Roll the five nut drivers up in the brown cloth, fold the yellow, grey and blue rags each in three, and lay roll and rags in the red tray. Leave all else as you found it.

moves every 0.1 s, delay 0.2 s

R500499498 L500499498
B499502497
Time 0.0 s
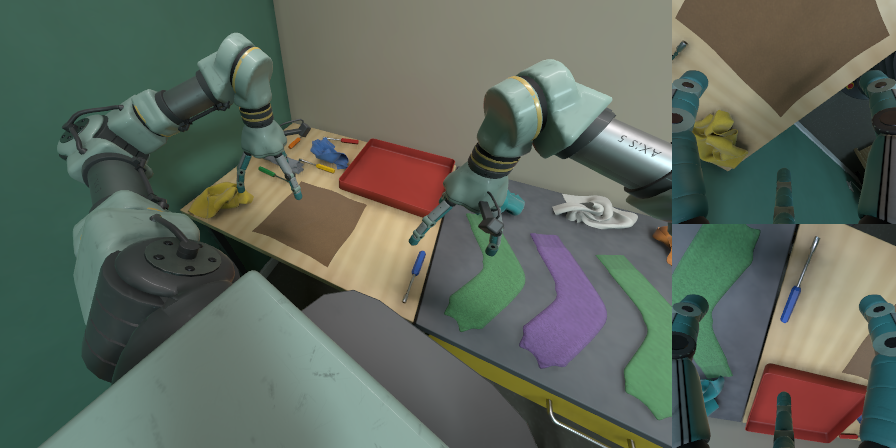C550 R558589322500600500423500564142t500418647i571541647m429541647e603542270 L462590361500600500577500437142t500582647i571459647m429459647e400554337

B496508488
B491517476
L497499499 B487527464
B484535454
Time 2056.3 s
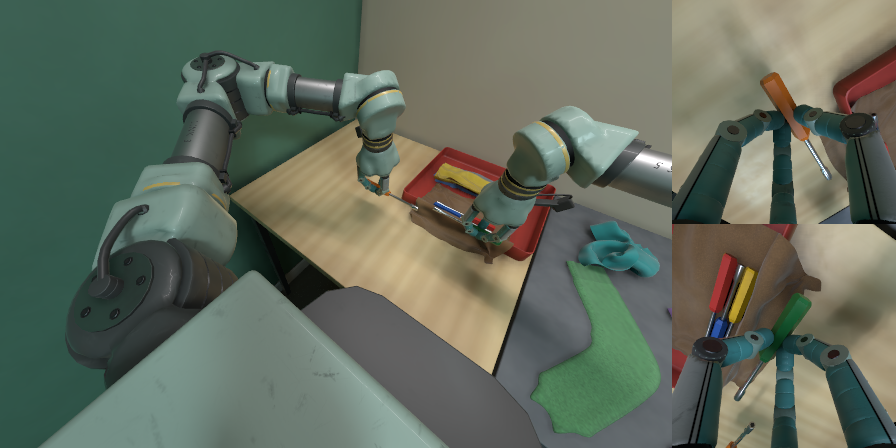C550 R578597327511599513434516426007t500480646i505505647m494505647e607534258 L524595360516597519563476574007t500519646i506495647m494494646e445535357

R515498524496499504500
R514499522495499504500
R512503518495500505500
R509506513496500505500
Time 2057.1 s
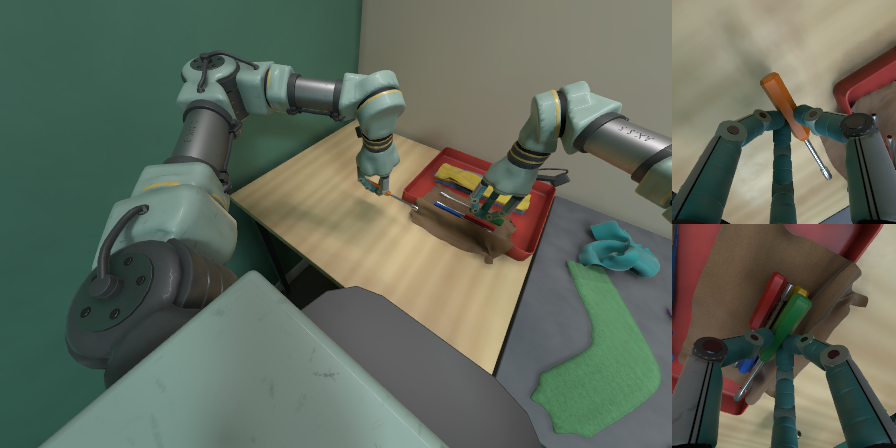C550 R588599342499600501434500425007t500480646i505505647m494505647e595537270 L524595360516597519563476574007t500519646i506495647m494494646e445535356

R502506501
R501506499500500501500
R500506499500500501500
R500506498
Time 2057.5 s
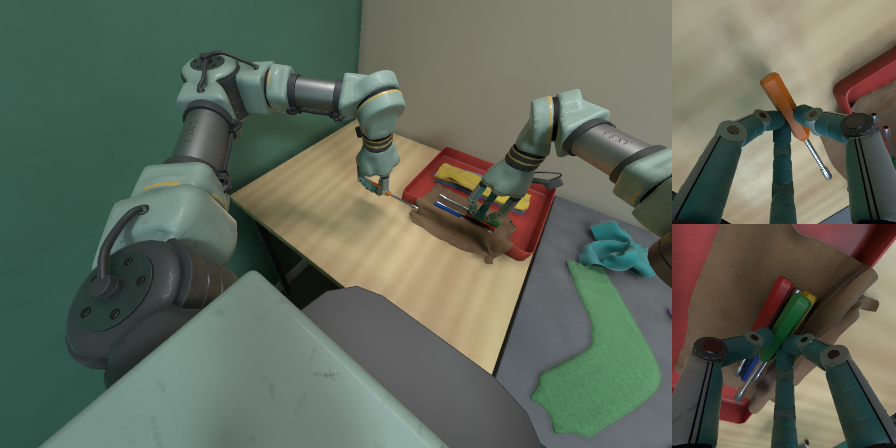C550 R589603343496600498434496425007t500480646i505505647m494505647e590540274 L524595360516597519563476574007t500519646i506495647m494494646e445535356

R499505498
R499505498
R500505498
R500504498
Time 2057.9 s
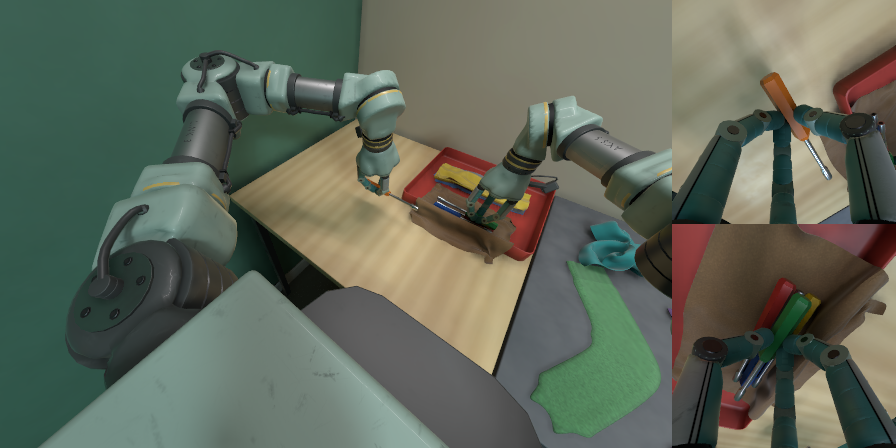C550 R589605344495600497434495425007t500480646i505505647m494505647e590542274 L524595360516597519563476574007t500519646i506495647m494494646e445535356

R500502497
hold
hold
hold
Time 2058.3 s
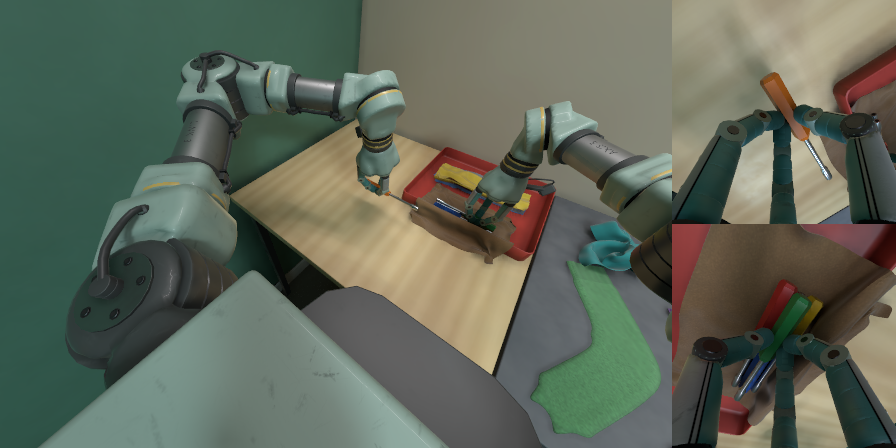C550 R589607344495600497434495425007t500480646i505505647m494505647e590543274 L524595360516597519563476574007t500519646i506495647m494494646e445535356

hold
hold
hold
R499499497
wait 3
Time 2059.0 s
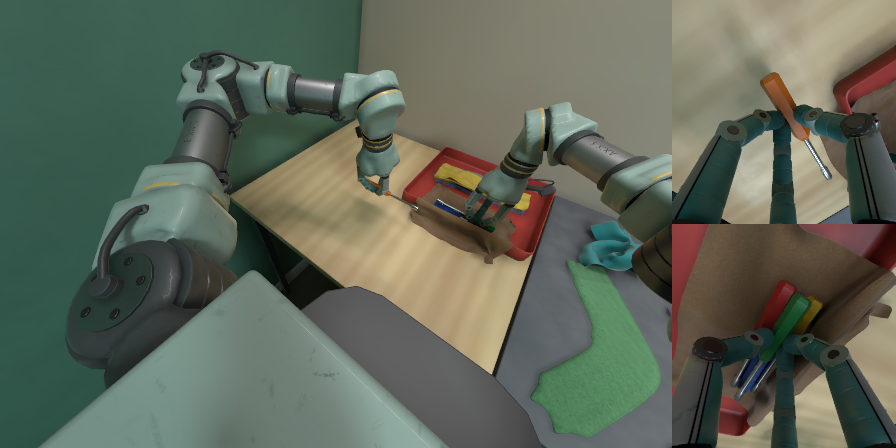C550 R589607344495600498434495425007t500480646i505505647m494505647e590543274 L524595360516597519563476574007t500519646i506495647m494494646e445535356

Rm515490489
Rt500511496i491493492m509493493
Rt500505498i502499497m498500497
Rt500501500i510504500m491504500
Ri511504500m490504500
Ri511503501m490503501
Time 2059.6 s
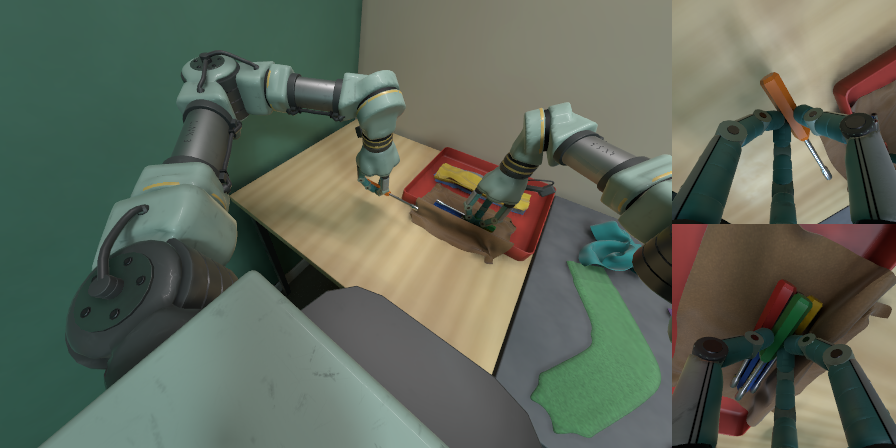C550 R589607343495600498434495425009t500480646i506506646m493506645e590543274 L524595360516597519563476574007t500519646i506495647m494494646e445535356

Rm494502501
Ri502501501m498500501
hold
Ri499500500m501499500
